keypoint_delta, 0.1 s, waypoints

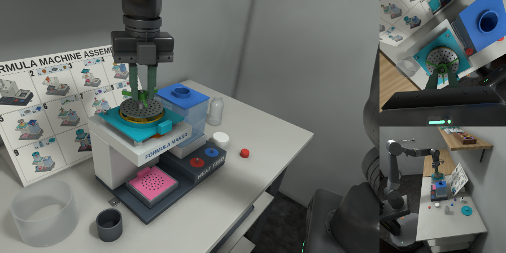R -76 247 500, 0 100 -1, 94 0 33, 23. Base. Camera 516, 5 54 84, 100 -9 0

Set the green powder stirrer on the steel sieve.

R500510499510500505490500498 B500500500
